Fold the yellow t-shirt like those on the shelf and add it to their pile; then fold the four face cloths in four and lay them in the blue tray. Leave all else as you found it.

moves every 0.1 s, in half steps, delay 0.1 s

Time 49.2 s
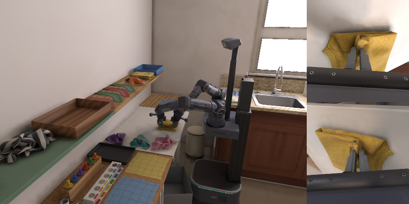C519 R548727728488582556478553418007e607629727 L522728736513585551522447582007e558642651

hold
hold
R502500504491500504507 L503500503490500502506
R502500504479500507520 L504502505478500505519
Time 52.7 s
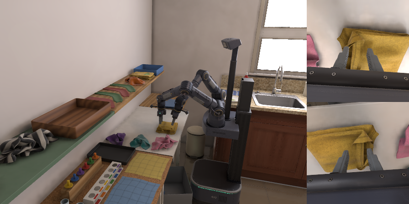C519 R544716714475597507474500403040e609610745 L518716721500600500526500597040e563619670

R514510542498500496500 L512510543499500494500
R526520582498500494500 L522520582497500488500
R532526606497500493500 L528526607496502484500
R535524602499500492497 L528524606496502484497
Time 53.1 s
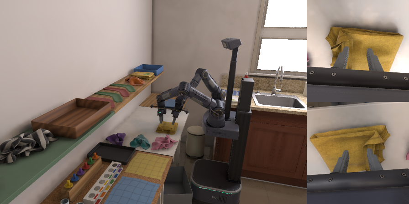C519 R549720730479598505474499403040e608606752 L522720737509600498526500596040e558624680

R534524601499500492500 L529524603496500484500
R532524595499502492500 L526522597496500486500
R520516563 L518514562497500493500
L508504523
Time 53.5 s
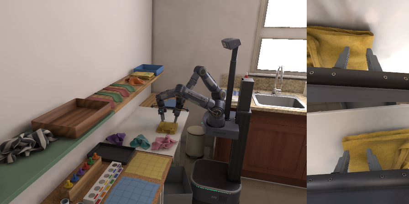C519 R554724746483598504473500404037e606604763 L526724753517598495526501597037e555633696

R504498500
L502498499502500499500
hold
hold
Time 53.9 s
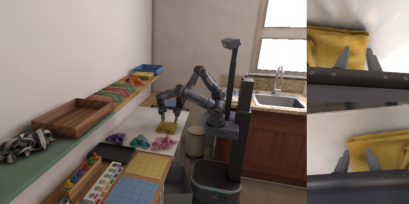C519 R554724745483598505473500404037e607604763 L526724753517598496526500597037e555633696

hold
hold
hold
R500500500
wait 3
R501520508500496500500 L500520504500498500500
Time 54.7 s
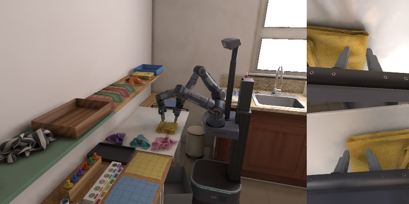C519 R554724745483598505473500404037e606604763 L526724753517598496526500597037e555633696

R501540513500494500500 L499540507500494500500
R503542512 L501542506
R502526506 L502526504
R503516501 L503516501
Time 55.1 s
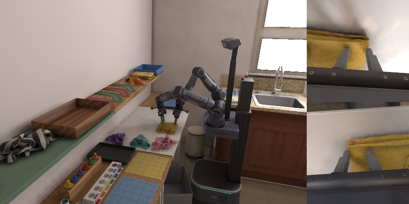C519 R554731747483599504476500403037e603608762 L526731754517598496524500597037e553637698

R502514499 L502514499
R502510499 L502510499
hold
hold
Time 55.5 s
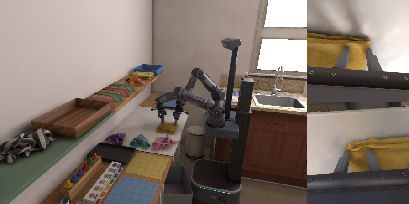C519 R554733747483598504476500403037e602609761 L526733754517598496524500597037e553638698

hold
R503502501500500500490 L502504499500500500490
hold
hold
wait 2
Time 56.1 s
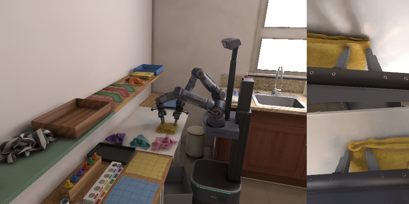C519 R554733747483598504476500403028e602609762 L526733754517598496524500597028e553638698

hold
R503504501500500500490 L503504501500500500490
hold
hold
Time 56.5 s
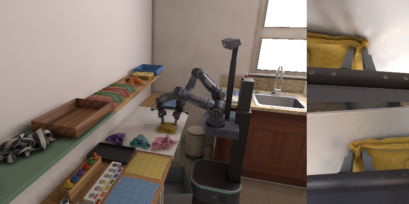C519 R554733747483598504476500403019e602609762 L526733754517598496523500597019e553638698

hold
R503504501502500499490 L502504499500500500491
hold
hold
hold
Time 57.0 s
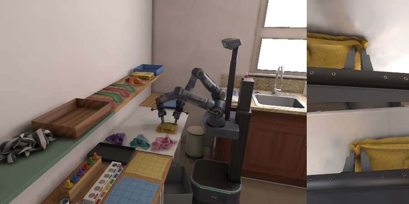C519 R554733747483598504476500403012e602609761 L526733754517598496523500597011e553638698

R503506501500500500494 L502504499500500500494
R503506501500500500494 L502504499500500500494
hold
hold
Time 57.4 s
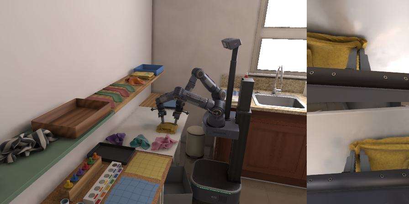C519 R553733747483598504476500403009e602609761 L526733754517598496523500597004e553638698

hold
L502506499500500500490
hold
hold
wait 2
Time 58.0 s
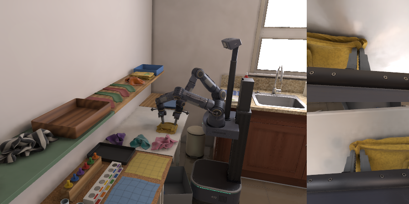C519 R553733747483598504476500403009e602609761 L526733754517598496523500597004e553638698

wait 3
L501504497
R503500501e492500508 L501498497e497500499
R503488501e492488508 L501488497e497488499
R503472501e494472502 L502472499e498472501
R503454501e499456503 L503454501e501456502
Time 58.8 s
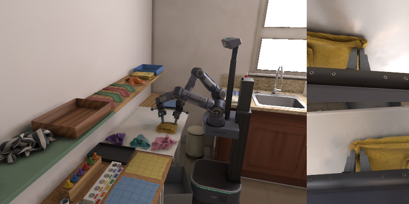C519 R553730747483598504476500403008e601606762 L526731754517598496523500597003e553636698

R504442500e504448505 L503440501e502448499
R503444501e502450504 L503444501e500452500
R503450501e499454503 L503450501e500456500
R501456502e496458502 L502456499e499458503
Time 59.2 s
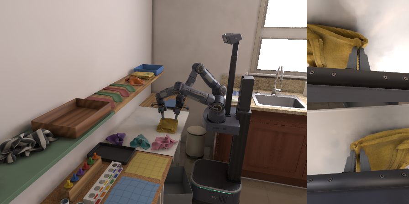C519 R554719747483598504476500403008e602595763 L526720754517598496523500597003e553625698

R502454499e498458501 L500454500e499458503
R502458499e497460499 L503456501e499460503
R502458499e498460501 L503456501e499462503
R503460501e496462502 L502458499e498462501
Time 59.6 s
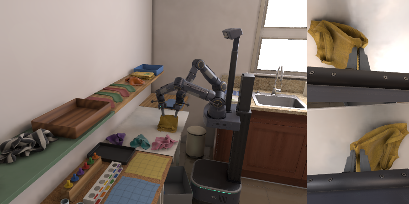C519 R554711747483598504476500403008e602587763 L526711754517598496523500597003e553616698

R503456501e496458502 L502456499e498460501
R503462501e493462499 L502464499e497464503
R503476501e492474497 L503476501e498476505
Re493490499
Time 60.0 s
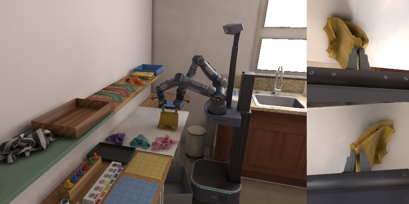C519 R554704747483598504476500403008e601579762 L526703754517598496523500597003e553609698

hold
hold
R502496499
hold
hold
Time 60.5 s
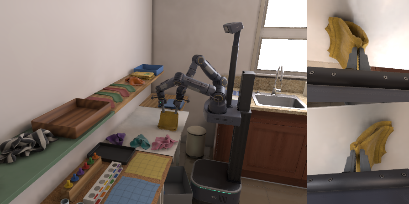C519 R554704747483598504476500403008e601579762 L526703754517598496523500597003e553608698

R503462503500496500500 L503462501
R505426507498494501500 L501426502499496503500
R506404508498494501500 L502404504499494503500
R506406508499494498500 L504406505500494500500
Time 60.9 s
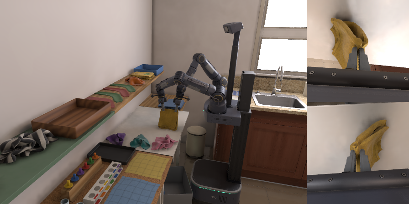C519 R554692748482598503479499402008e607571768 L526692754516599496521500598003e555601697

R503406507501494497500 L503408503499494498500
R504410509502492499500 L503410501500494500500
R506412519506484499500 L503412501506484499500
R506420530511474500500 L503418503513474499500
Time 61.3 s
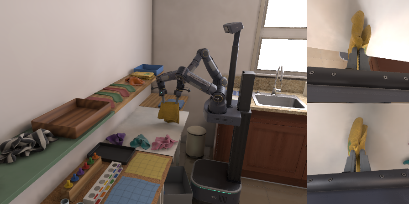C519 R555673751483598504486501401008e617563776 L526673755517599499515499599003e559592694

R504424535515470500500 L503424503514468498500
R502424536517468499500 L503422503515468500500
R504422535515468500500 L493412505518466506500
R503424533516468502500 L498408501518466507500
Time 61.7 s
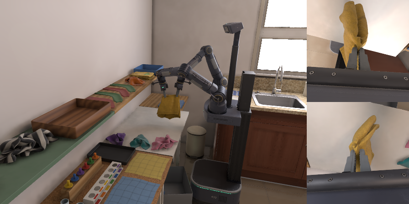C519 R555660757482598509505511401008e625559783 L527660756517598511496490599003e564585687

R502424536516468502500 L505422502516466502500
R500422537516468502500 L506424504514466503500
R499422538515468504500 L509422505515468504500
R500424535516468506500 L511422506515470504500
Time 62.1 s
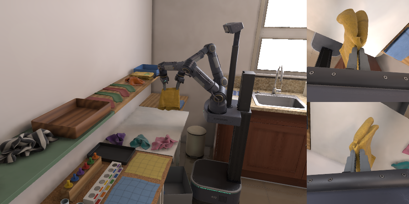C519 R555642765477596516530522407008e633556789 L527642756509596526471477593003e571576680

R497422534516468506500 L510422504516468506500
R496422532514468507500 L510424504514468507500
R495422535514468507500 L511422506514468507500
R497424534515468509500 L513422505514468507500
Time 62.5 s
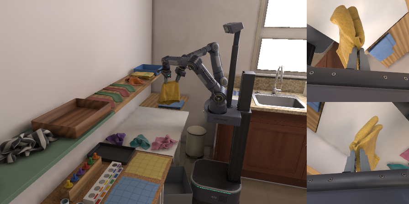C519 R554626772468593519548533419008e641554794 L529626757498593537452466581003e580569675

R488428529515472511500 L506426504515472511500
R482432523517474514500 L499430503519474514500
R478434520518476516500 L494436502520476516500
R479434518518476516500 L492436501518476516500
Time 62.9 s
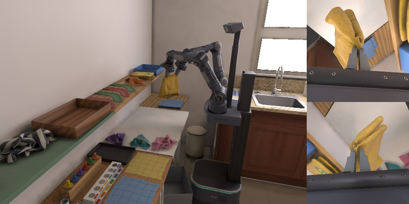C519 R550612777456587522559547434007e647553798 L529612758482587546441453566003e590563671

R477434518519478518500 L494434502517476519500
R477436518517478519500 L495434504517478519500
R478436520517478519500 L497434503517478519500
R478434520515476520500 L495434504517476519500
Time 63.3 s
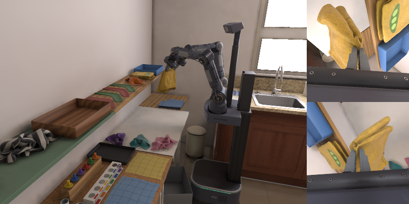C519 R546601781444579524561560448007e651553800 L528601759466579551439440552003e598559668

R477434518516476522500 L497434503516476522500
R477434517514476522500 L497436503514476522500
R477436517511478521500 L495436504511476521500
R477434517511478521500 L496436506511478521500
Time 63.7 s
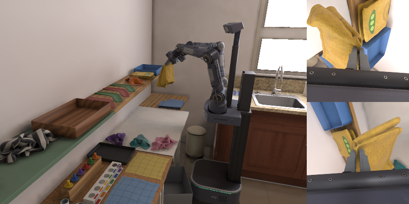C519 R541588784429567521559573465007e655553802 L527588759446567551441427535003e605557667

R477436517512478523500 L496436506509478522500
R476434515510476524500 L498434505510476524500
R476434515508476525500 L498432505510476524500
R474434515508478525500 L494434507510478524500
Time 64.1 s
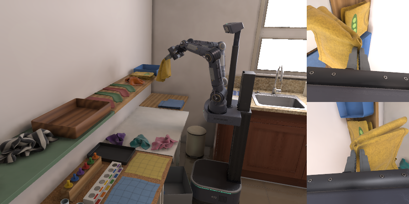C519 R535574788417554513551584480007e658554805 L525575761429554546449416520003e608555669

R459442515509486527500 L472442512510486528500
R442446518509494531500 L448446516510494533500
R430452519510500533500 L430450519510498533500
R435454517510500533500 L435454517509500531500
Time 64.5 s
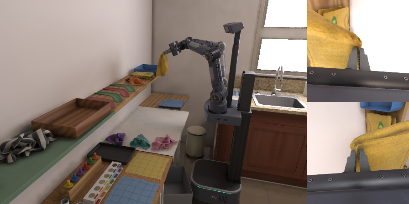C519 R525563792407536508535593490007e654554804 L518563764417535542466407510003e606555673

R461468510506500524500 L461468510507500521500
L490486502
L504494498502500504500
hold
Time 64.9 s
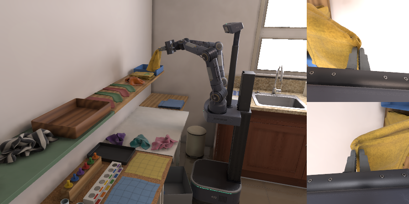C519 R518558793403524509523597493007e652554803 L511558766413524543477403507003e604556675

R500500500
hold
R502498499
hold
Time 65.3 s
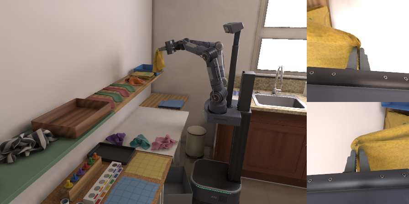C519 R518558793403524509523597493007e651554803 L510558766413523543477403507003e604556675

L503496497
hold
hold
hold
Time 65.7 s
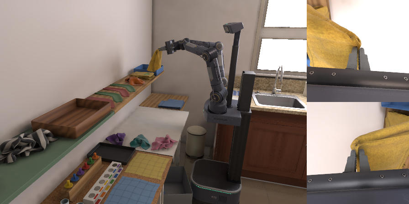C519 R518558793403524509523597493007e651554803 L510558766413523543477403507003e604556675

hold
hold
hold
hold
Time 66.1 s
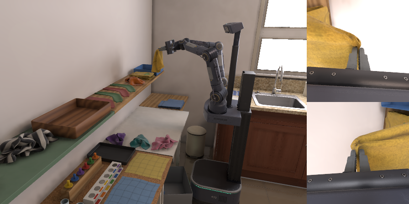C519 R518558793403524509523597493007e651554803 L510558766413523543477403507003e604556675

hold
hold
hold
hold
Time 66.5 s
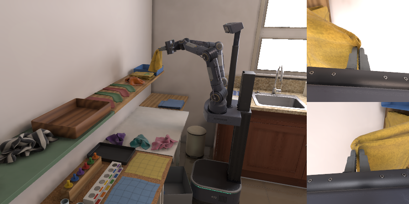C519 R518558793403524509523597493007e651554803 L510558766413523543477403507003e604556675

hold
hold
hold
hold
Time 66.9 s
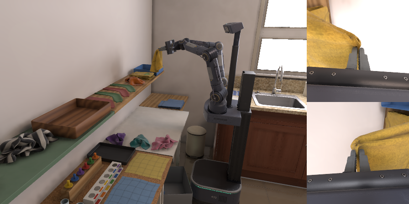C519 R518558793403524509523597493007e651554803 L510558766413523543477403507003e604556675

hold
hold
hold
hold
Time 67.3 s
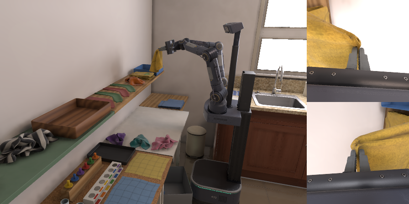C519 R518558793403524509523597493007e651554803 L510558766413523543477403507003e604556675

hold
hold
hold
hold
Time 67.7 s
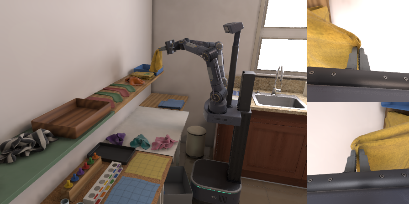C519 R518558793403524509523597493007e651554803 L510558766413523543477403507003e604556675

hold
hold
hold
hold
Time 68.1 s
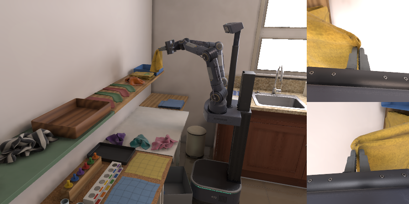C519 R518558793403524509523597493007e651554803 L510558766413523543477403507003e604556675

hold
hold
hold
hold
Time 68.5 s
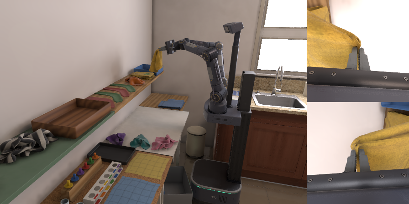C519 R518558793403524509523597493007e651554803 L510558766413523543477403507003e604556675

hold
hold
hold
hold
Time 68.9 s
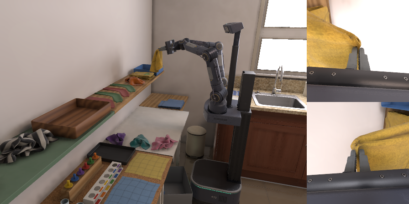C519 R518558793403524509523597493007e651554803 L510558766413523543477403507003e604556675

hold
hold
R533520486496504486500 L530520485496504486500
R565542470493508475500 L559544470491506473500
R586554457490508467500 L577554461488508468500
